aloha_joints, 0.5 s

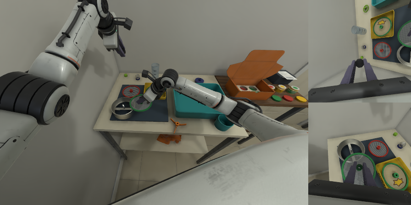R joints 46 35 -51 102 -127 68 6, 560 -82 103, 44 43 -79, 70 -72 0, 22. L joints 86 -16 -28 32 22 -76 104, 742 -50 318, 60 -22 -77, -75 21 -63, 30. Torso joints 387. Camera 144 -25 554, 62 -21 -75, -32 -95 0
[1.501, -0.285, -0.494, 0.562, 0.390, -1.326, 1.823, 0.23, 0.799, 0.612, -0.881, 1.787, -2.214, 1.179, 0.111, 0.17, 0.387]

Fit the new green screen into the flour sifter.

[1.501, -0.285, -0.494, 0.564, 0.391, -1.327, 1.823, 0.00, 0.925, 0.335, -0.969, 1.500, -2.220, 1.152, -0.001, 0.00, 0.387]
